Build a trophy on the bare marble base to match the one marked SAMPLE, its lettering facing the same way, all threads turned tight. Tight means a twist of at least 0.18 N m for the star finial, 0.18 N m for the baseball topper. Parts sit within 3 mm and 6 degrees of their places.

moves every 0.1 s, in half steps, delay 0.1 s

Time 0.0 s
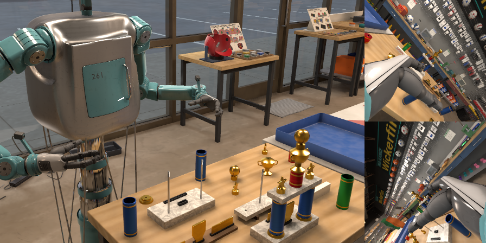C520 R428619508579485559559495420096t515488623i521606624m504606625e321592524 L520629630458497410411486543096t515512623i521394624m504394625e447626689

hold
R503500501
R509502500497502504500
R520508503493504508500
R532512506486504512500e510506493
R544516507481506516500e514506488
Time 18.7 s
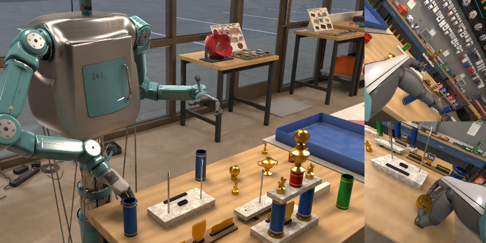C520 R453680537529593524563500422027t516518607i516577607m506544565e367607509 L520629630458497410411486543096t515512623i521394624m504394625e447626689

R531404504e524474476
R544410507500500500500e540480482
R561420509e558488490
R575434511e573494498
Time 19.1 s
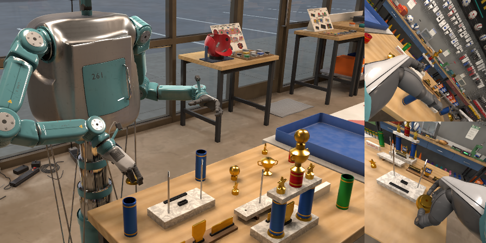C520 R460660538529593523563500422028t516518607i516577607m506545563e372602504 L520629629458497410411486543096t515512623i521394624m504394625e447626689

R585444512500504500500e586500510
R590452512498510501500e593502519
R592454513500514500500e597500527
R592454513500514500500e597496531
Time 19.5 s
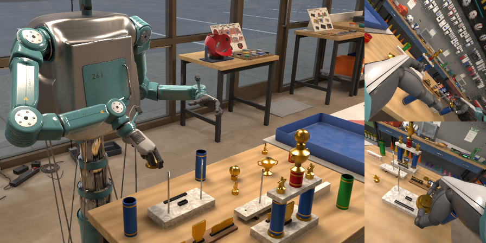C520 R477647540530593522560500420028t516518607i516577607m506545563e389601505 L520629629458497410411486542096t515512623i521394624m504394625e447626689

R592456513499514498500e594490535
R592456513499516498500
R590460512500516500500
R590470512500514500500
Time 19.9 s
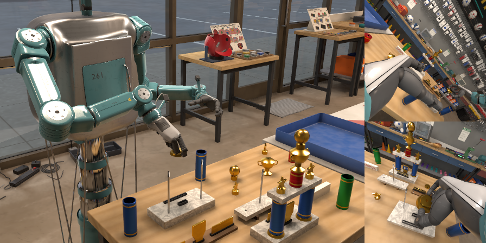C520 R498638543532593519551500414028t516518607i516577607m506545563e410599513 L520629629458497410411486543096t515512623i521394624m504394625e447626689

R578494512499512498500
R558522508497512499500
R534540505497508499500
R513546503499504498500
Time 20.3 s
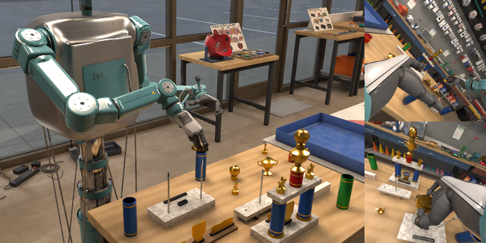C520 R514636545533593515542500409028t516518607i516577607m506545563e424597524 L520629630458497410411486542096t515512623i521394624m504394625e447626689

R502536499e497508506
hold
hold
hold
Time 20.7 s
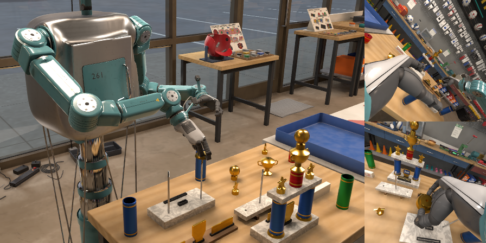C520 R516643546534593514540499409028t516518607i516577607m506545563e425598527 L520629629458497410411486542096t515512623i521394624m504394625e447626689

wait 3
R498502501
R498506501
R498510501
R500512500502500499500
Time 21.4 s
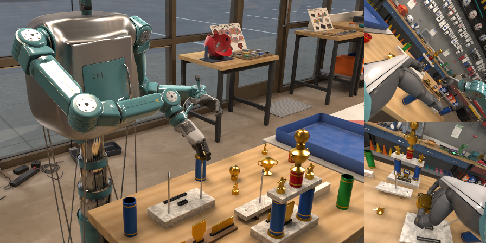C520 R516643546534593514540499409028t516518607i516577607m506545563e424599527 L520629630458497410411486543096t515512623i521394624m504394625e447626689

R500512500
R499510498
R499510498
R500506500
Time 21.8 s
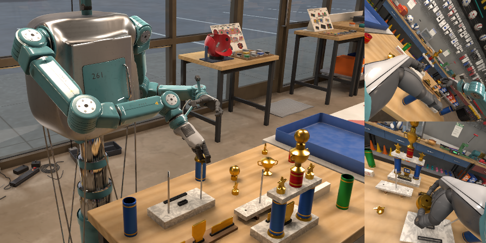C520 R516646546535593515541500409028t516518607i516577607m506545563e424600527 L520629629458497410411486543096t515512623i521394624m504394625e447626689

hold
hold
R500502500
R500518500
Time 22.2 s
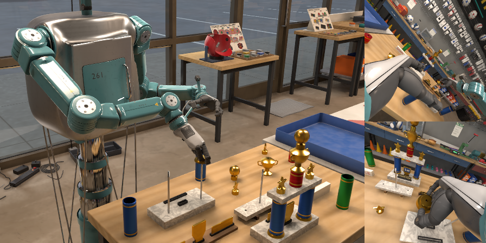C520 R516647546535593515540500409028t516518607i516577607m506545563e424600527 L520629630458497410411486543096t515512623i521394624m504394625e447626689

R500536500
R498556501
R498568501
R498574501e500518522
